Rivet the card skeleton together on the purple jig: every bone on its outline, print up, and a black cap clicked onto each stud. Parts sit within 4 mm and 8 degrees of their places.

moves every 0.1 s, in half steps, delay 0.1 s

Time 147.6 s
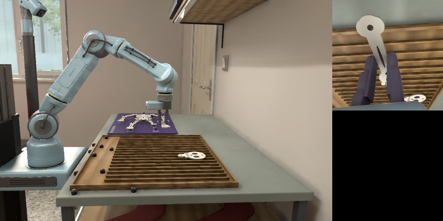C510 R500562515500600499597500522015e427480529

R469504623502506501500
R469508617502506501500
R475518599500506500500
R481524578500504500500
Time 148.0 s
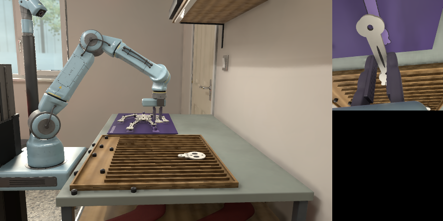C510 R494564541500600500599500517015e420478539

R489528547
R495530524500502500500
R498520506
hold
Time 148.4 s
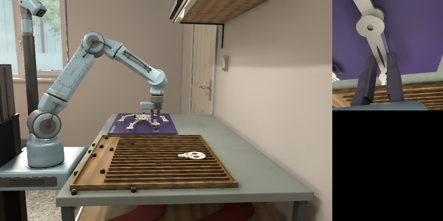C510 R491570550500600499599500515015e419479545

hold
hold
R500500500
R499504502502500501500
R499508502502502501500
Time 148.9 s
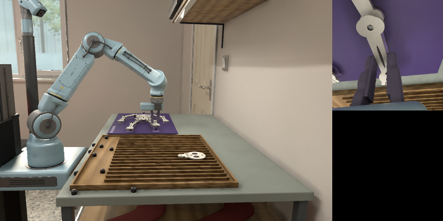C510 R491570550500600500599500515015e419480545

R499510502
R500510500
R500512500
R500514500
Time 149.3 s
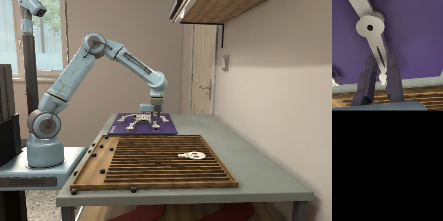C510 R491572550499600500599501514015e420480545

R500510500
hold
hold
hold
R499500502500500500521
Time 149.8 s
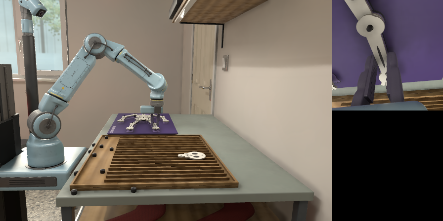C510 R491574550499600500599501514015e421481546

hold
hold
hold
hold
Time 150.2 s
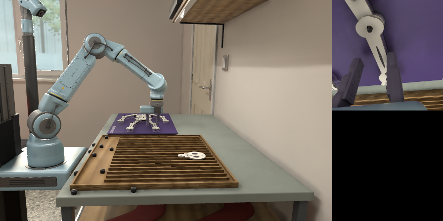C510 R491574550499600500599501514036e421481546

R503500500
R504498501
R503486500
R501470498
R505458476500490500500
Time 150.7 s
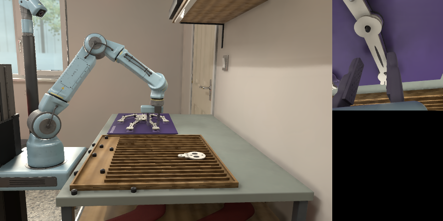C510 R492573550499600500599501514036e421481546

R512454448500476500500
R520462415500462500500
R526476389500450500500
R531490373500442500500
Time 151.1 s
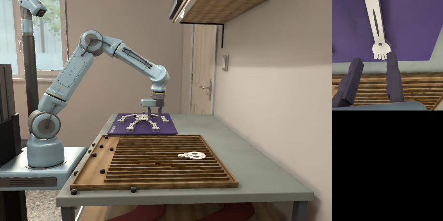C510 R494564540499600500595501530036e420478539

R528496371500438500500
R529500369498436499500
R531500370498436499500
R531500370500434500500
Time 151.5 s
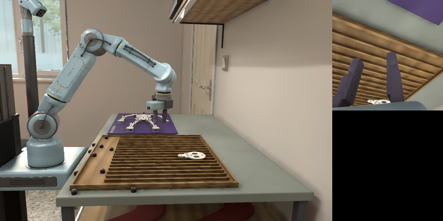C510 R501562512499600500572501569036e426479524

R531500370500432500500
R531500370500434497500
R530500372500438497500
R527500375500444500500
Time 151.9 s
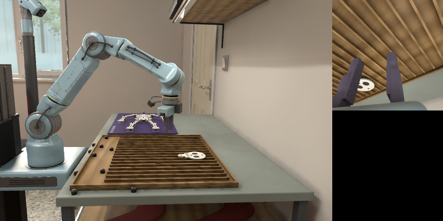C510 R508562484500600500531500595036e434483508

R527500385500450500500
R522504409500464500500
R514506438498480499500
R507504468498490499500
